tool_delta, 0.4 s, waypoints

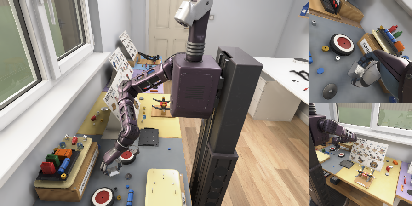R -166 685 564, 0 100 0, -89 0 -46, 42, tips 12 11 105, 20 66 105, 5 66 105, -8 35 49, -18 34 44. Base. Camera 734, 2 50 86, 100 -3 0

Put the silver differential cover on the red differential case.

R501499493500500500485t501508499i499495500m500497499r500500500l500500500 B500500500
